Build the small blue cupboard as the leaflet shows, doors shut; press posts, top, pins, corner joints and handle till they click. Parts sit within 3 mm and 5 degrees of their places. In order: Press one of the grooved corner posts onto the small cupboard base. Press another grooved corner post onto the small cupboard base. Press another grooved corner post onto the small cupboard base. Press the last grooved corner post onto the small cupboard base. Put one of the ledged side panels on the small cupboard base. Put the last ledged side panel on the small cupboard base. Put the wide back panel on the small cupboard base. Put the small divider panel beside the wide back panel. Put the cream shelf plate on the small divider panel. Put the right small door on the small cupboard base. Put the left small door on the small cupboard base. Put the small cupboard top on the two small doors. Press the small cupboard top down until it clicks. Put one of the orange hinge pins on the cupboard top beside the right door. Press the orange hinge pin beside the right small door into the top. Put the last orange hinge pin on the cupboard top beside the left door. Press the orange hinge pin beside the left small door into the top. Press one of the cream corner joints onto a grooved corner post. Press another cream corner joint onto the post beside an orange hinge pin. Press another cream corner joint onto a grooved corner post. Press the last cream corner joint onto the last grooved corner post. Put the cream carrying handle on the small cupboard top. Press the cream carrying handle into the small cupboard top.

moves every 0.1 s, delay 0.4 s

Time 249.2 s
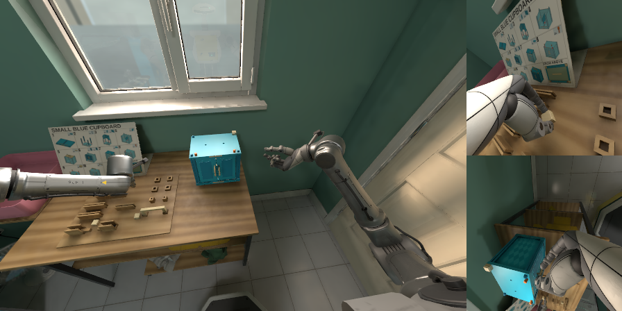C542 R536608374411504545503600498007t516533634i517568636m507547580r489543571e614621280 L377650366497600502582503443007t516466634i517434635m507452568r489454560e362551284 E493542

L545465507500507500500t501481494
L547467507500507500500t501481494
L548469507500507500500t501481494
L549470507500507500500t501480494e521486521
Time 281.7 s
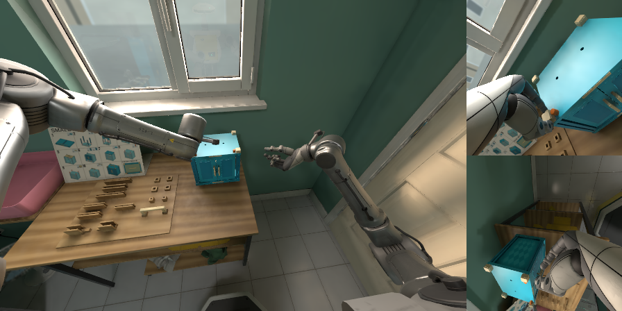C542 R536608374411504545503600498007t516533634i517568636m507547580r489543571e613621280 L452614380470595498514503401008t516466634i517432635m507451568r489454560e401525315 E493542

Lt499506500i500496500m500502504r500502505
Lm500501504r500503507
L500497498m500502508r500502507
L500489498m500500507r500500505
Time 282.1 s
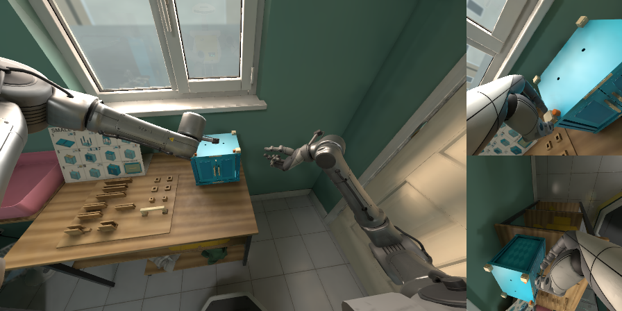C542 R536608374411504545503600498007t516533634i517568636m507547580r489543571e613621280 L452613381470595498514503401011t516468634i517430635m507451568r489454560e401525315 E493542

L495485494500500499500t500497500i499501500m500500507r500500504
L483491484501500495500t501496500i500503500
L472504473501500492500e460502478
L464518467501501492500i500501500e456511475
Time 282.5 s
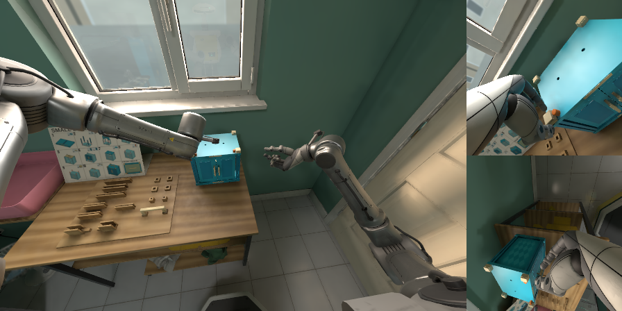C542 R536608374411504545503600498007t516533634i517568636m507547580r489543571e613621280 L453613381470595498514503401017t515473634i517426635m507453573r489457567e401525315 E493542

L463528465501500493500t500493499i500507499m500500499r500500499e458518475
L465533465501500494500t500500501i499501500m500500501r501500500
L466534466500500495500t500497499i500503499m500499500
L466534466500500496500t500503501i500498501m500499501r500500501
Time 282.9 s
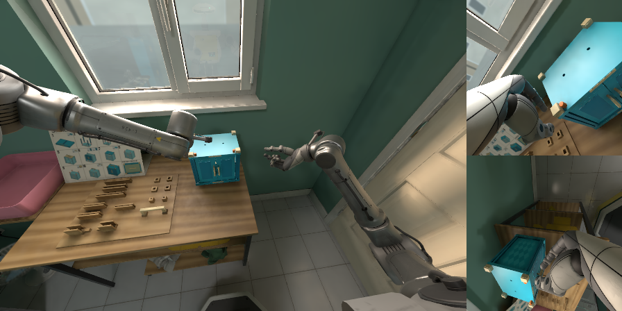C542 R536608374411503545503600498007t516533634i517568636m507547580r489543571e613621280 L447610375475597499514503401013t515470634i517428635m507453580r489457571e392523309 E493542

L466534466500500496500
L467535466501500495500e471523469
L467535466501500494500
L468535468501500494500
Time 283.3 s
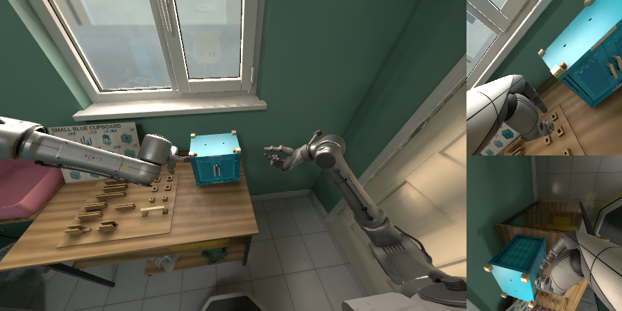C542 R536608374411504545503600498007t516533634i517568636m507547580r489543571e613621280 L434623362483599501514503401009t516467634i516431635m507453580r490457571e375531298 E493542

L470532471500500494500
L477526477500500495500
L485518484501500495500
L492512491501500496500
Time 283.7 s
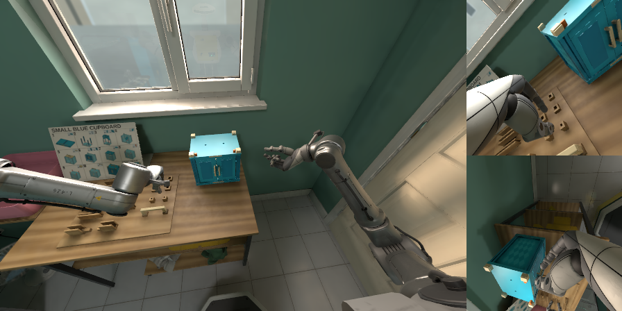C542 R536608374411504545503600498007t516533634i517568636m507547580r489543571e614621280 L420637348490599502514504401012t515469635i517429636m507453580r489457571e362541285 E493542

L496506496
L499502498500500499500
hold
hold
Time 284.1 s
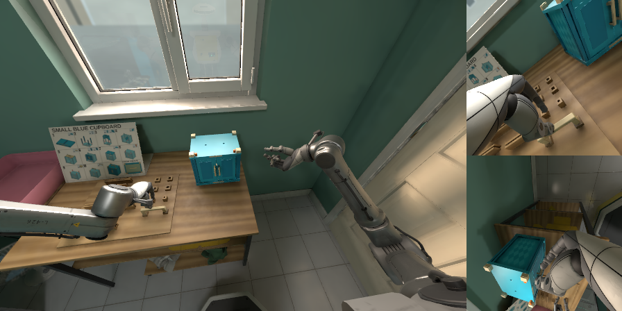C542 R536608374411504545503600498007t516533634i517568636m507547580r489543571e614621280 L411649339497600503514503401012t515469635i517429636m507453580r489457571e355548273 E493542

hold
hold
L501499500
L502499501
